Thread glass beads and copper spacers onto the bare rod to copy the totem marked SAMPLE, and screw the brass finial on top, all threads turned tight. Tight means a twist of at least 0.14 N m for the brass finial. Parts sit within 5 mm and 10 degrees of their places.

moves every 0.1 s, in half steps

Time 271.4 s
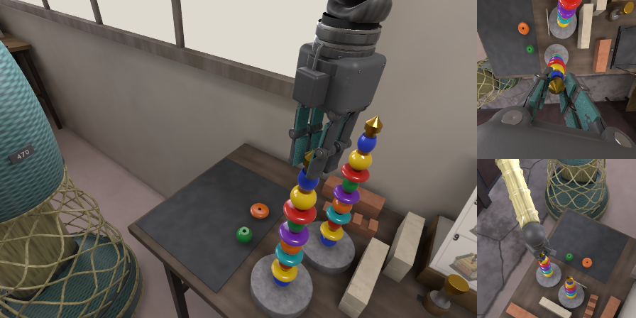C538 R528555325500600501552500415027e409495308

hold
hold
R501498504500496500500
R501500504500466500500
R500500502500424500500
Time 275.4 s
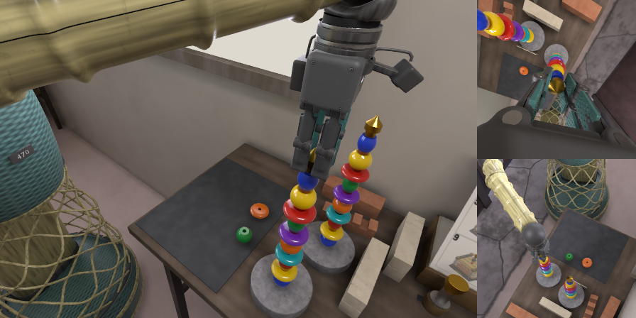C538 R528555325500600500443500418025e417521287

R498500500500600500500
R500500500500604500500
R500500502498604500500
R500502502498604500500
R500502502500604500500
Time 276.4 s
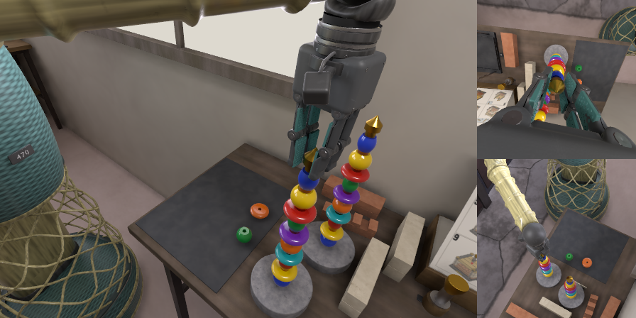C538 R528555325499600500443500582025e414511293

R502502500500610498500
R502502500498610498500
R504502499498610500500
R503502497498610498500
R503502497498608498500
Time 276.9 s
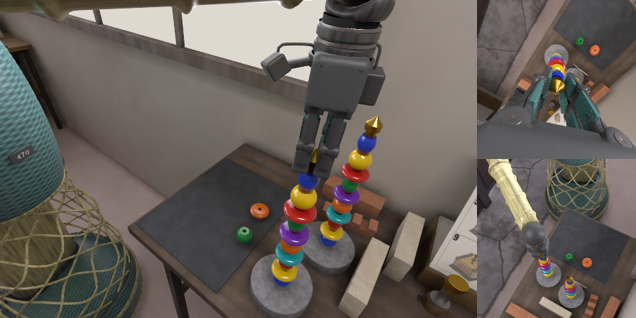C538 R528555325500600500541500591025e412506296

R502502498498608498500
R502502498498610500500e493474526
R502502498498610500500
R502502498498608500500
R501502496498608500500
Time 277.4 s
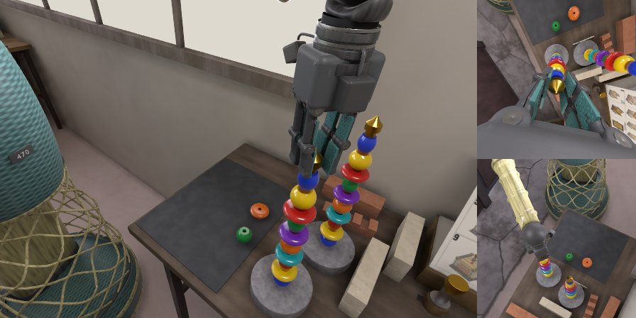C538 R528555325500600501599500514025e410500302

R501502496498610500500
R501502496498610500500
R501502496498610500500
R499502496498610500500e494478538
R499502496498586500500
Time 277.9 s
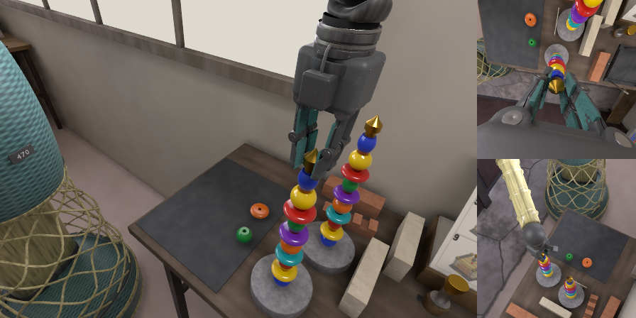C538 R528555325500600501564500423025e409494310

R499502496498542500500
hold
hold
hold
R500502498
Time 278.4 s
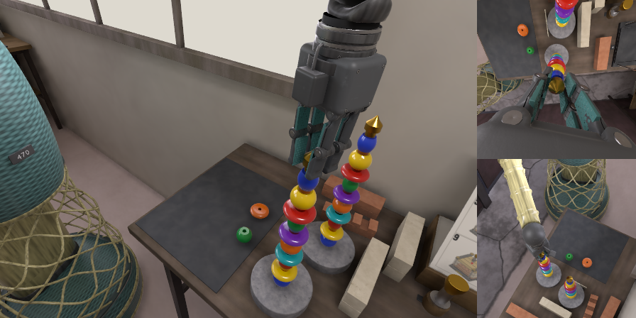C538 R528555325500600501548501412025e409493312

R499502496498500500511
hold
hold
hold
R501498504500474500500
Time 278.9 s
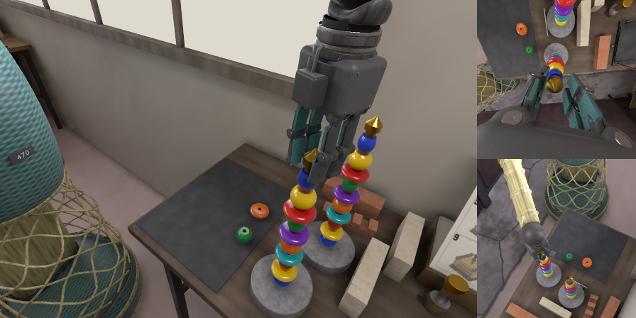C538 R528555324500600500548500412036e409493312

R501498504500432500500e506522462
R500500502500402500500
R500502498500392500500
R500500502500392502500
R498500502500394502500
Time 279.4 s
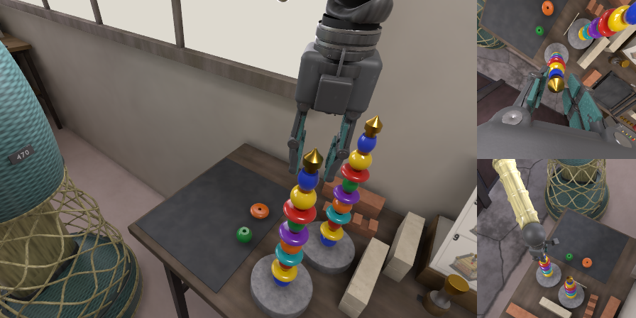C538 R528555325500600500597500477036e410499303

R500500498502394500500
R500500498502392500500
R500500500500390500500
R500500502500392500500
R500500502500396500500
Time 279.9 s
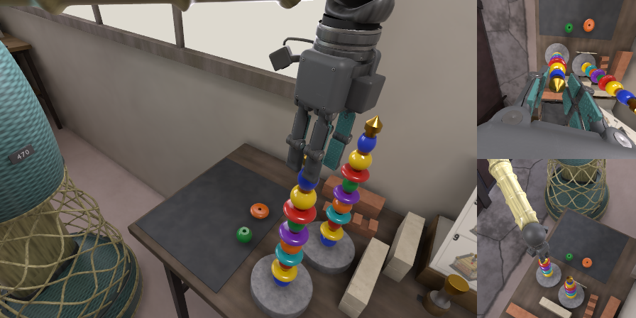C538 R528555325500600500572500570036e412506296

R500500500500400500500e504514489
R498500500500402502500e503508495
R498500502500400502500
R500498502500396500500
R500500500500392500500
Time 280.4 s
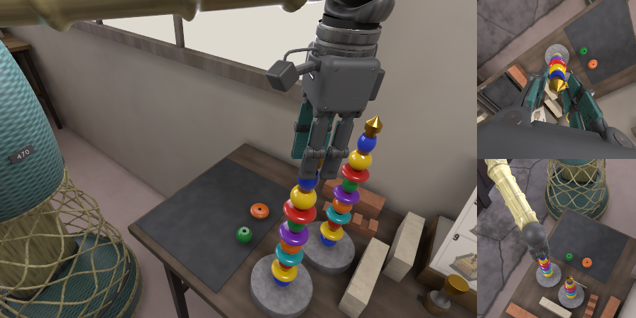C538 R528555325500600500485500599036e413510293

R500500500500392502500
R500500502500392502500
R500500502502392500500
R498500500502392500500
R500500498500392500500
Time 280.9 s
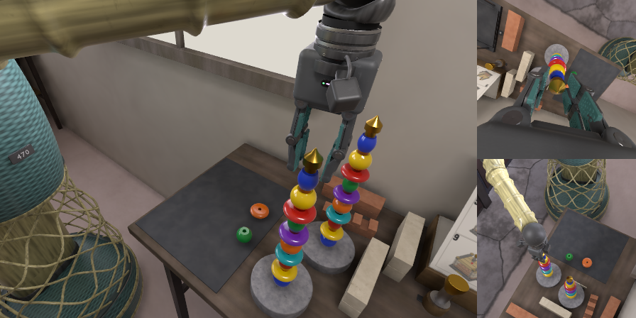C538 R528555325500600500409500541036e415515289

R500500502500392500500
R501500504500392502500
R500498502500394502500
R500500500500398500500
R500502500500398500500
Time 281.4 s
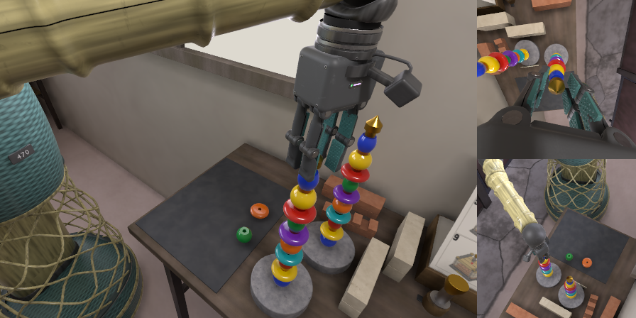C538 R528555325500600500416500446036e417521288

R498500500500404500500
R498500502500440500500
R500500502500478500500
hold
hold
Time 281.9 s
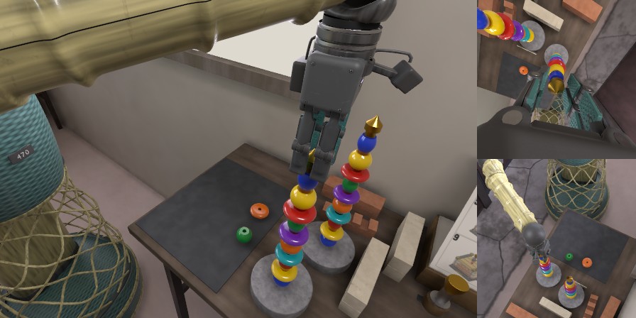C538 R528555325500600500449500414036e417523287

R498500500500502500464
hold
hold
hold
hold
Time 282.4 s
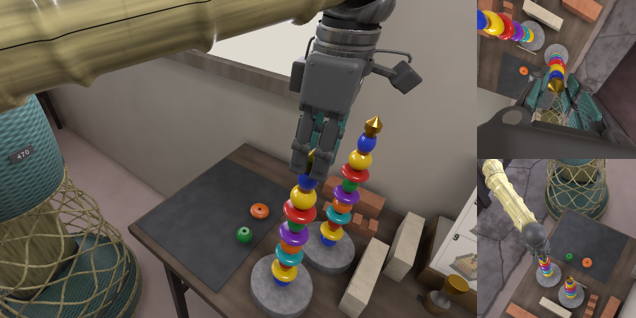C538 R528555325500600500449500414026e417523287

hold
R500498500500506500500
R500498500500542500500e495486505
R500500500500580500500
R500500500498600500500
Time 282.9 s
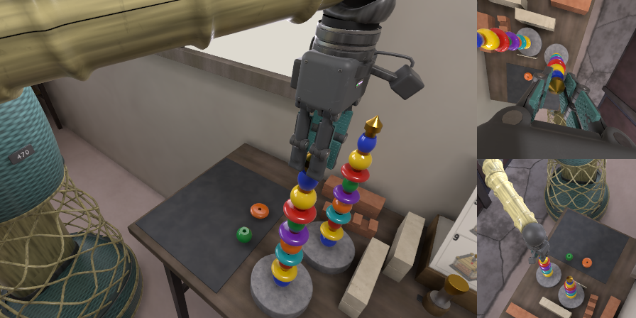C538 R528555325500600500426500433025e416520287

R500500500498602500500
R500500500500602500500
R500500500500602500500
R502500500498602500500
R502500500498602500500
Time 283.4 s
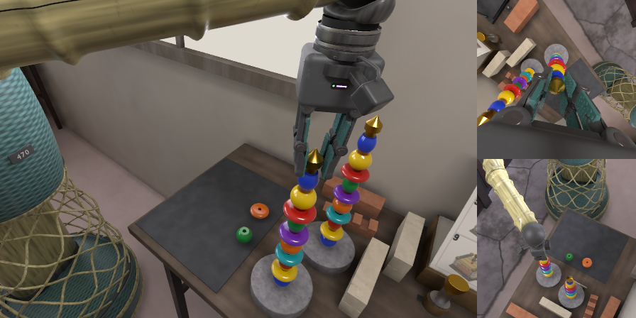C538 R528555325500600500402500522025e415516289

R500500500498602500500
R500500500500604500500
R502500500500604498500
R502500500498602498500
R502500500498602500500
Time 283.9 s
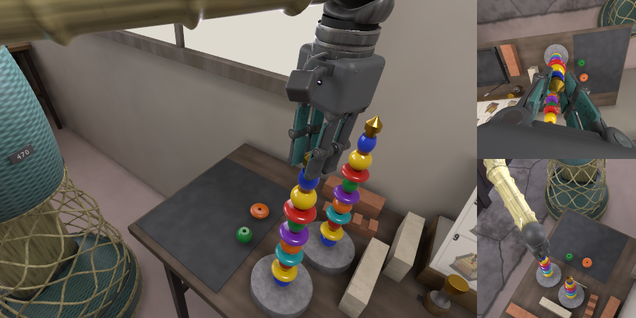C538 R528555325500600500462500592025e414512292

R502500500498602500500e494476518
R502502498498602498500
R502502498498602498500
R502502498498604498500
R502502498498604500500
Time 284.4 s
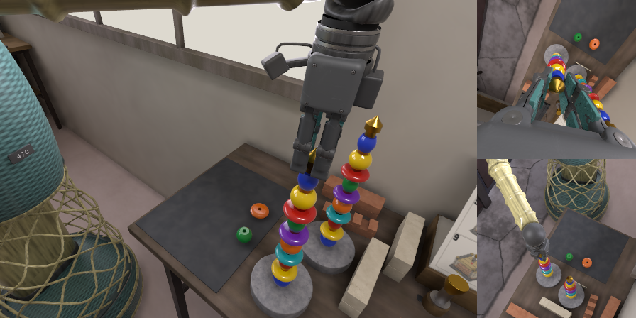C538 R528555325500600501553499585025e412506296

R502502498498602500500
R502502498498602500500
R502502498498602500500e494476530
R502502498498598500500
R502502498498578500500
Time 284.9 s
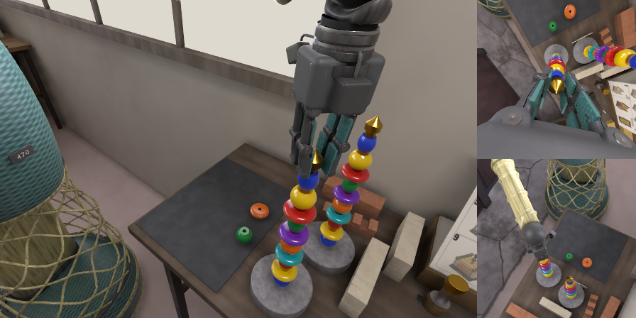C538 R528555325500600501599499516025e410500301

R501502496498554500500
R501502496498542500500
R502502498498542500500
R500502498498542502500
R498502498498540500500e500498502
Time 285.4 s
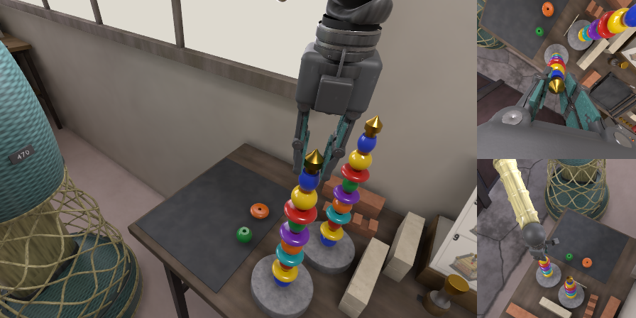C538 R529555325500600500594500465025e410498305

R498502498498542500500e502506491
R500502498500540500500
R500502498500526502500
R500502500500512500500
hold
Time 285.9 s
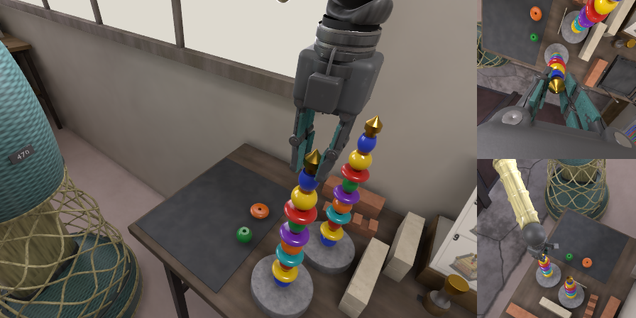C538 R528555325500600500582500443025e410499304

hold
R500502500500502500521
hold
R500500500500500500500
R498498500
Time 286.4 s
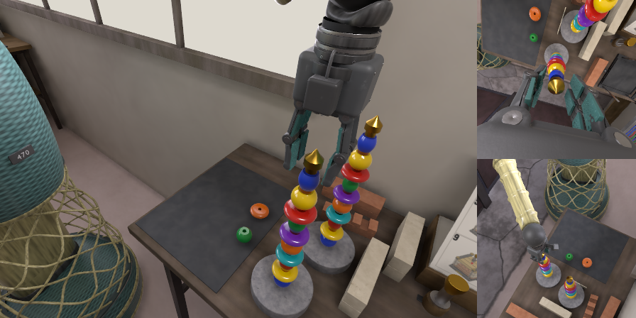C538 R528556325500600500581500442046e410499304

R498494500
R498476502
R495454503
R481432508
R466420514
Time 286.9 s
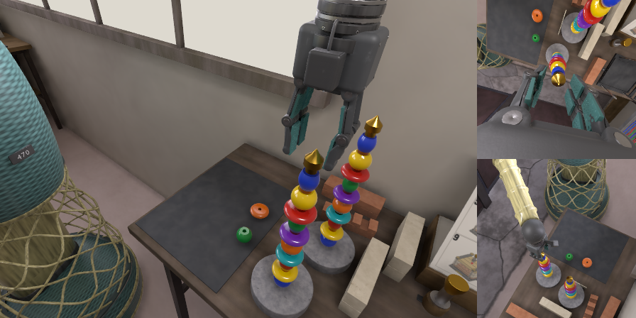C538 R527547325500600500581500442046e408496305

R449422518
R437438522
R443456521
R455472518
R475488510
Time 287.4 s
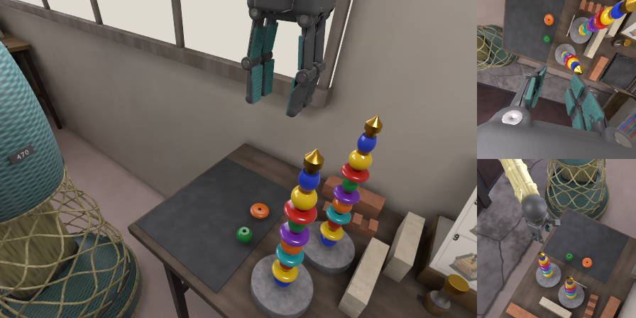C538 R513532331501600500581499442046e396484303

hold
hold
hold
R500500502
hold
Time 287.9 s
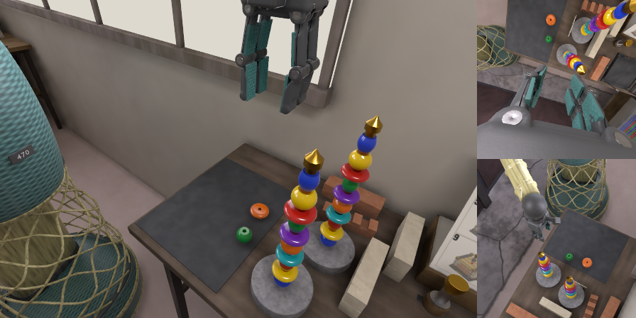C538 R512532331500600500581500442046e395484303

hold
hold
hold
hold
hold
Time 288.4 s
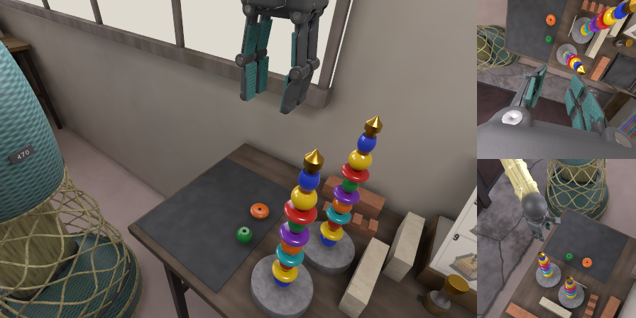C538 R512532331500600500581500442046e395484303

done
